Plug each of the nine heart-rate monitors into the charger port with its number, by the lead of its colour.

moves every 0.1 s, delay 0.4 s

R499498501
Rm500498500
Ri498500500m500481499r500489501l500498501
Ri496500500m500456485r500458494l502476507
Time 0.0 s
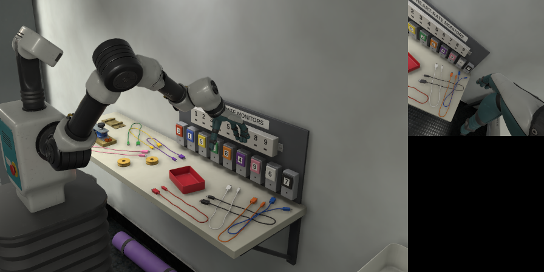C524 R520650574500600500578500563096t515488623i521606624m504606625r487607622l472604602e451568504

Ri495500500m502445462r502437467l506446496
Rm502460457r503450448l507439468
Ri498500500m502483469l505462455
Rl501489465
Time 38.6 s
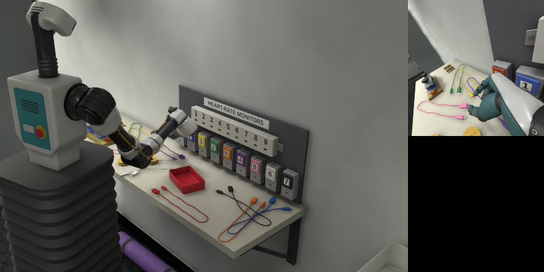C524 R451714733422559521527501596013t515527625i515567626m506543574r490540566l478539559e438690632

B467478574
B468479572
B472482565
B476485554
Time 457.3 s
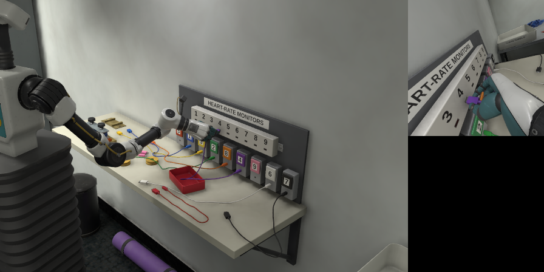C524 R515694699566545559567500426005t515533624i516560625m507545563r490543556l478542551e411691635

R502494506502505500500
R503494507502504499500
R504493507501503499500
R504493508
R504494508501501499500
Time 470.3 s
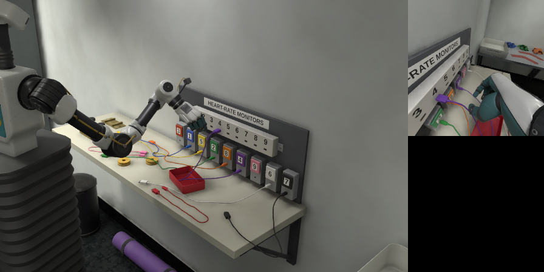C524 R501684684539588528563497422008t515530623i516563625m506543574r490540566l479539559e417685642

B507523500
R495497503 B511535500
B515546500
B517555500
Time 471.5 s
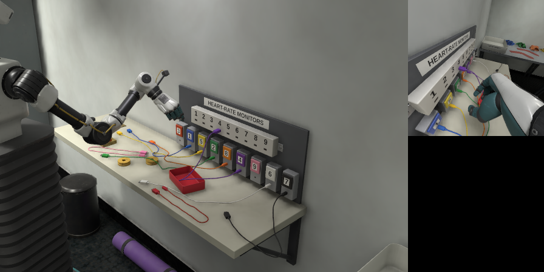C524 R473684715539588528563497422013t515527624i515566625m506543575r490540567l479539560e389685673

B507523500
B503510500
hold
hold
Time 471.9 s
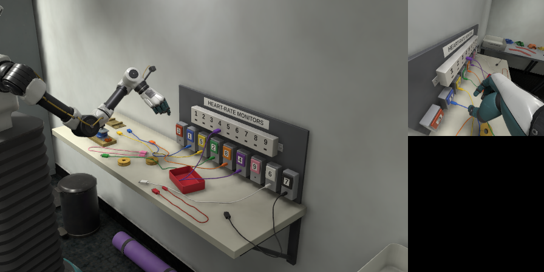C524 R457684732539588527563496422013t515527624i515566625m506543575r490540567l479539560e374685689

hold
hold
hold
hold
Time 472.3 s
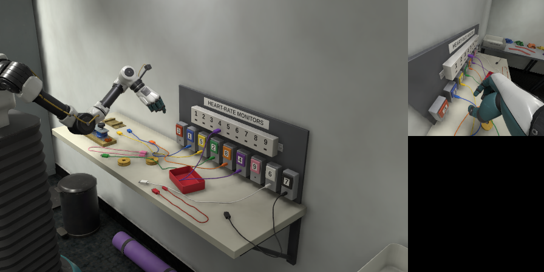C524 R453684737539588527563497422013t515527624i515566625m506543575r490540567l479539560e370685694

hold
hold
hold
hold
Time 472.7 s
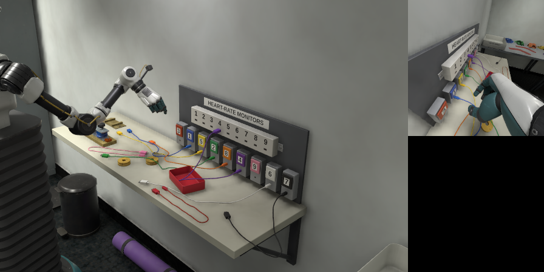C524 R454684736539588528563497422013t515527624i515566625m506543575r490540567l479539560e370685695

R489506494501504499500
R478516487502508498500
R467526479503513496500
R462529475505516495500
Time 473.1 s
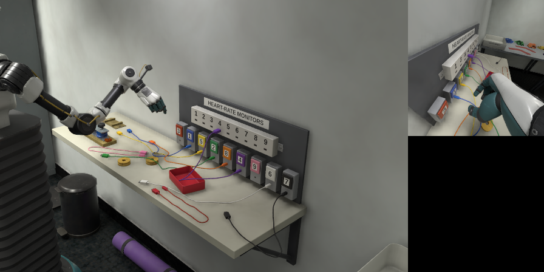C524 R454684736539588528563497422013t515527624i515566625m506543575r490540567l479539560e370685695

R460533474506517495500
R462535474506516496500
R465538476504515498500
R469541477503513499500
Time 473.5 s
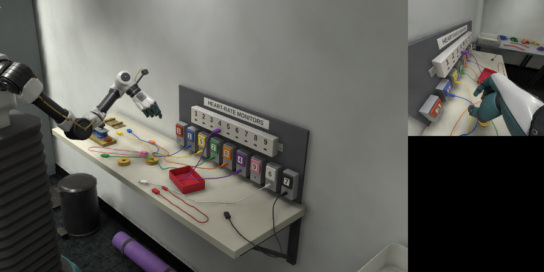C524 R447690732544586526555497416013t515527624i515566625m506543575r490540567l479539560e364690690

R475544480500511501500
R482544483498509503500
R490538488497506504500
R496528493497503504500
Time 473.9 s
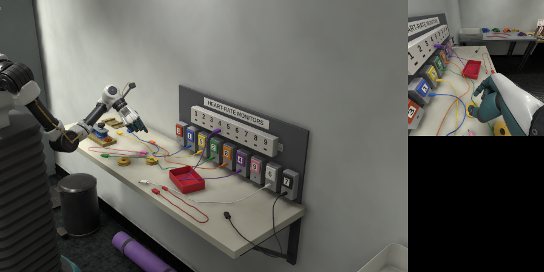C524 R433704721554581521535501406013t515527624i515566625m506543575r490540567l479539560e351700681

R499515497
hold
R499499500
hold
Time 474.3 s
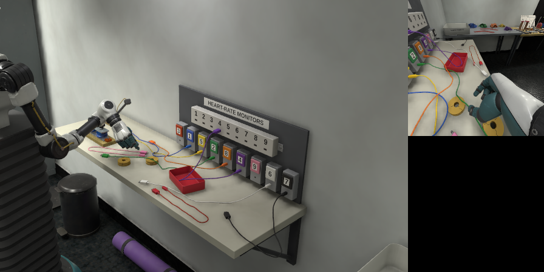C524 R425722714554583513522501403013t515527624i515566625m506543575r490540567l479539560e343704675

hold
R500502512t500502500i500498500r500500499l500500499
R501506524t501508498i501493498m500500498r500500498l500500498
R501509534t500503500i500497500m500500499r500500499l501500500
R501511537t501507499i501494499m500500498r500500498l501500499
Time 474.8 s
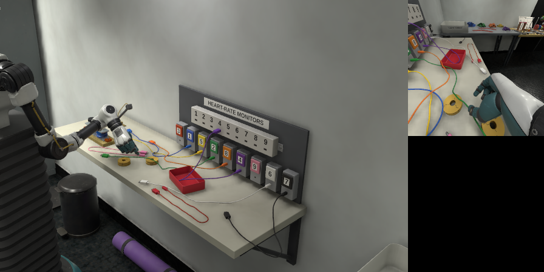C524 R425726713552584511522500402013t515527624i515566625m506543575r490540567l479539560e343704675

R501513537500500500500t500499501i500501501m500500501r500500501l500500501
R501514532t500496501i499504501
R500516521i499505501
R499516510
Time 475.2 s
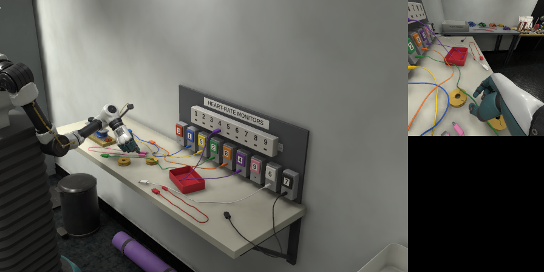C524 R426728719552584511522500402006t515531623i516562624m506543573r490540565l478539559e342703683

R499515502
R498512500
R498508500
hold
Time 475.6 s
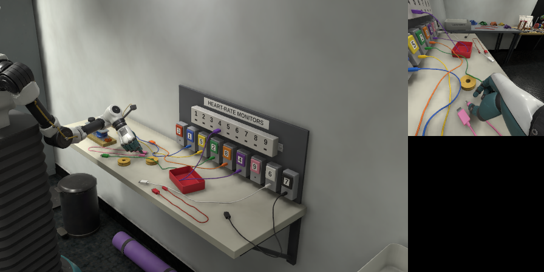C524 R427735733552585511521499402009t515530624i515564625m506543574r490540566l478539560e343699694

R499499499
Rt499499500
hold
Rt499505500i500495500
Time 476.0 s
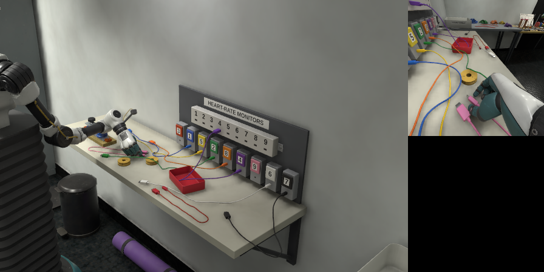C524 R427740734552585511521500402010t516529624i515565625m506543574r490540566l478539560e343698695

R499498500
Ri500495500
R499497500t499505500i500495500
Ri501495500
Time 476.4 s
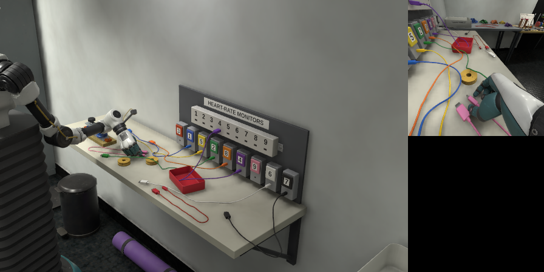C524 R427740734552585511522500402011t516528624i515565625m506543574r490540566l478539560e343699695

R499498500t500501499i500498499
Rt501512496i502487495m500500499r500500498l501500499
Rt503524490i504477489m500500497r500500497l501500497
Rt504531486i506471485
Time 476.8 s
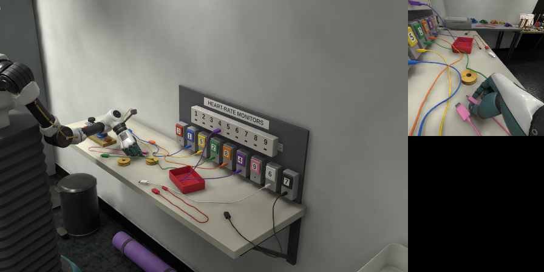C524 R427740734552585511522500402003t515533625i516559626m506543574r490540566l478539560e343699695

Rm500500497r500500497l501500497
Rt507529487i504471485m500500497r500500497
Rt508528487m500500497r500500497l501500498
Rm500500497r500500497l500500498
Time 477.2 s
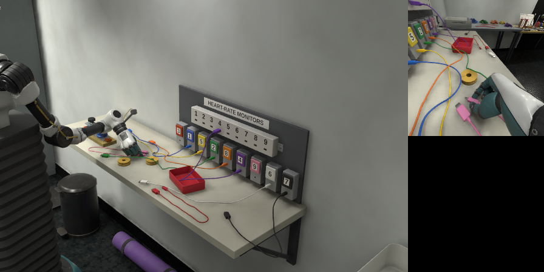C524 R427740734552585511522500402000t514536624i518557625m506544572r490540564l479539558e343699695

hold
Rt508529487m500500497r500501497l500501498
R498496500
R496485501499497502500t509529487m500500497l500501498
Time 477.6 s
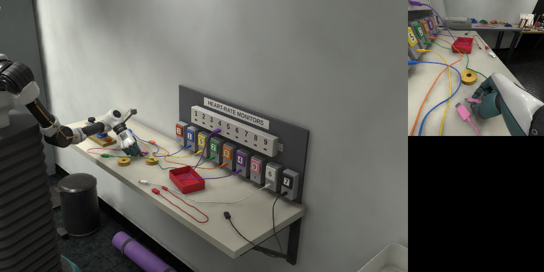C524 R427740734552585511522500402000t513537623i516556625m506544569r490540561l480539555e343698695

R493472502498494503500
R491458503498490504500i506472485m500501498r499501499l500501499
R490449504498487504500
R492443505500485503500
R494442505502484501500i506472485r500501499l500501499
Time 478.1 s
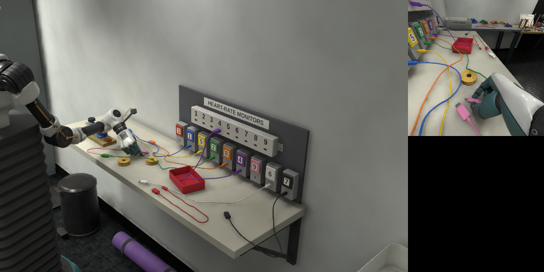C524 R426738734551585511523499403000t513537623i516556625m506544565r491541558l479540552e343699695

R495441506505485498500
R494440506508486495500
R493441506511487493500
R492442504513489492500
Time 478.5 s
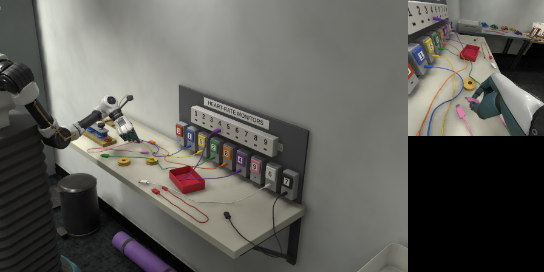C524 R423720736544588518539500408000t515536624i516557625m507545563r490541557l478541551e341700694

R491444503514492492500
R490445502516494491500
R491446502517496491500
R493449501518497490500
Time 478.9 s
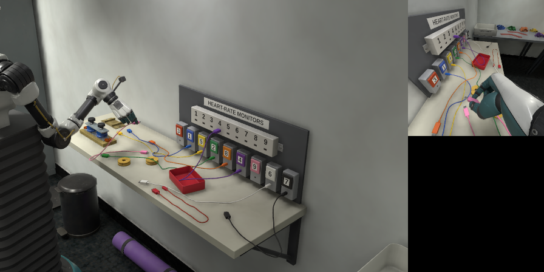C524 R421697739543583535557506418000t516536624i516557625m507545563r490542556l478542551e340700694

R497449501517497489500
R499449501517497489500
R502448501516498488500
R504446501515498486500
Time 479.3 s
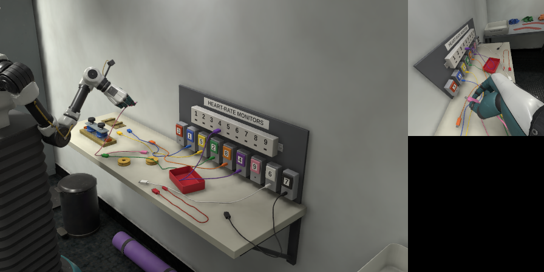C524 R418675741548568556565515426000t516536624i516557625m507545563r490542556l478542551e340698697

R506445501513498485500
R507444501512498484500
R508444500511498483500
R509444499509499483500
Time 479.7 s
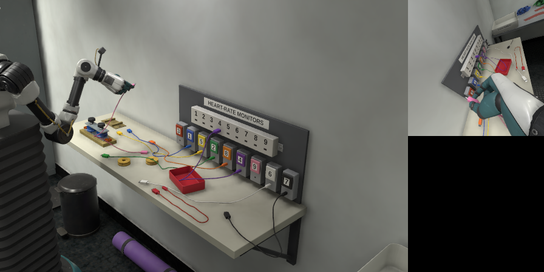C524 R418654742554545571571521433000t516536624i516557625m507545563r490542556l478542551e342696700

R510444498507500483500
R510444499506500483500
R510446498505500483500
R509448497504500483500
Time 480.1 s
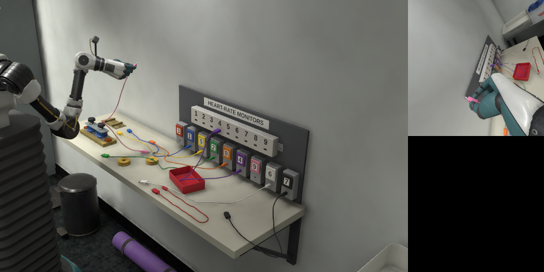C524 R422631743559520578577516438000t516536624i516557625m507545563r490542556l478542551e350692703

R507457497502501486500
R504467497502501490500
R501482498501500495500
R498491499
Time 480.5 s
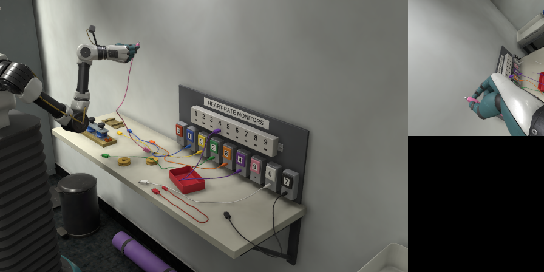C524 R427608742561500579579503439000t516536624i516557625m507545563r490542556l478542551e360685705

R497497500500500499500
hold
R498499500
hold
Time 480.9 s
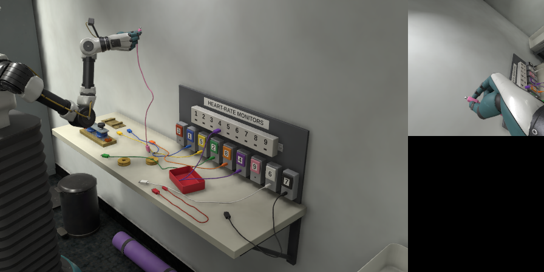C524 R429595741561489579578493438000t516536624i516557625m507545563r490542556l478542551e367680705

hold
R499498500
R499497501
R499496503501499500500
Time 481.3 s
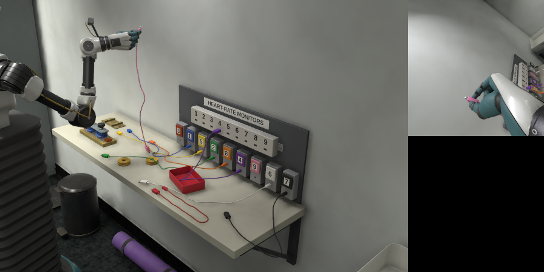C524 R429595741561488579578492438000t516536624i516557625m507545563r490542556l478542551e367680705

R499495504
R499494504501499500500
R499492504502499500500
R500491505
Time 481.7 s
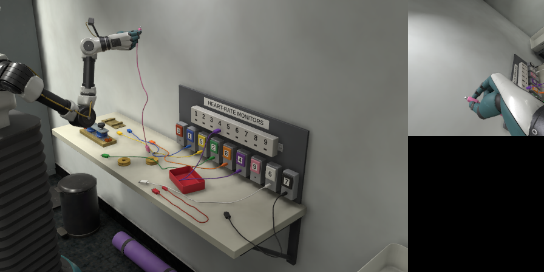C524 R430594741561488579578492438000t516536624i516557625m507545563r490542556l478542551e367680705

R500489505503499500500
R500486504503499500500
R500482502504500500500
R500480500504501499500
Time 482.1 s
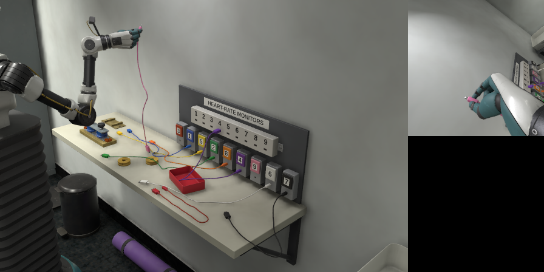C524 R430593743560487579579494439000t516536624i516557625m507545563r490542556l478542551e367678707

R500479497505502499500
R501479493505504499500
R502478490506505500500
R501478486506507500500
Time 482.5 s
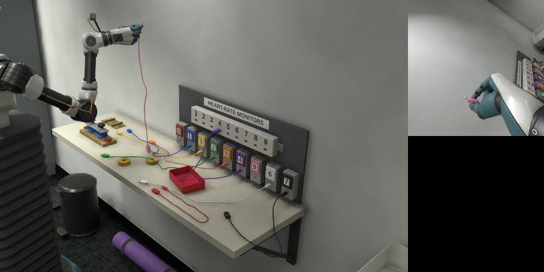C524 R431588745559484579580496440000t516536624i516557625m507545563r490542556l478542551e368675711

R501479482506508500500
R501481478505510500500
R501482475505512499500
R500483471504514499500
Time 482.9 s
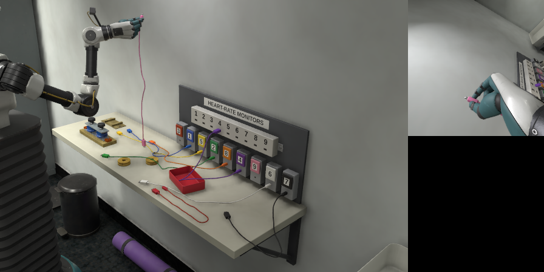C524 R432580743562478575577500436000t516536624i516557625m507545563r490542556l478542551e370669714

R500486468504514500500t507529486m500500499r500501500
R500489466504516501500
R500493465504517502500
R500500466502518503500
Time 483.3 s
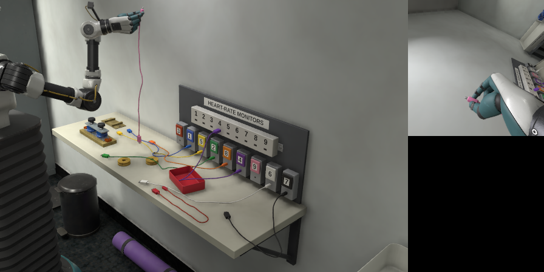C524 R434573734572473564568505427000t516536624i516557625m507545563r490542556l478542551e373664716

R501505467501518503500
R501509470501517504500
R501511472500517504500
R500514476499516505500t503528487
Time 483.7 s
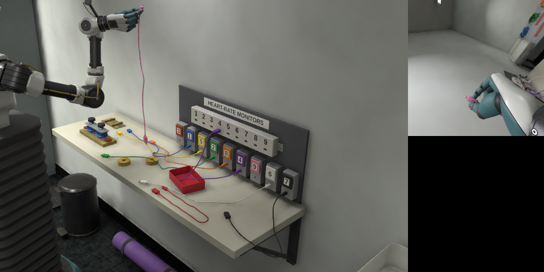C524 R435569720584471546551510414000t518536624i516557625m507545563r490543556l478542550e377660715

R500515479499515505500
R500516482499513505500
R500517485499512505500
R500517489499511505500
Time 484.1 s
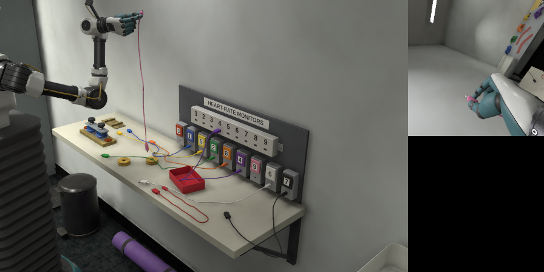C524 R437573707594475524528513405000t519537624i516557625m507545563r490543556l478542550e381660709

R500517491498509505500
R500516494498508505500
R500515496498507504500
R499513498499506504500t502528487i506471485
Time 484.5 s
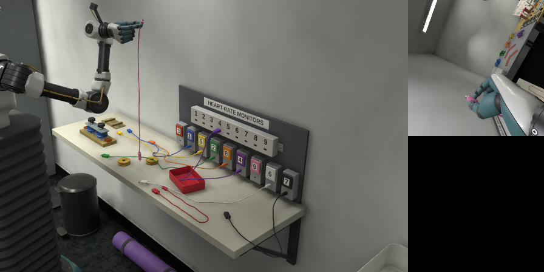C524 R437580699598482507509512401000t519536624i516557625m507545563r490543556l478542550e384663703

R499511499499504503500
R498508499499503503500
R499506500499502502500
R498504500
